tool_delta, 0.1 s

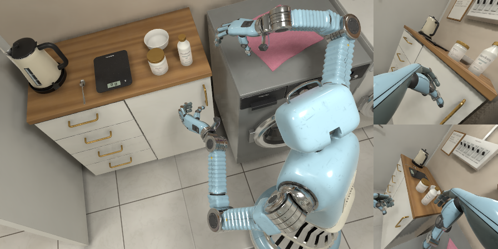R 65 890 819, 0 100 0, -85 0 53, 108, tips 16 23 126, 25 155 127, 7 155 127, -11 156 122, -28 156 103. L -110 1158 725, 34 36 87, 94 -6 -34, 43, tips 17 -59 127, 25 -117 128, 6 -118 127, -11 -118 122, -28 -121 106. Camera 1954, -11 87 48, 99 13 0

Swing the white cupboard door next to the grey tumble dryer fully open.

R500500500500500500500 L489513546501500500497t500498499i500501500m500502500r500500500l500502500
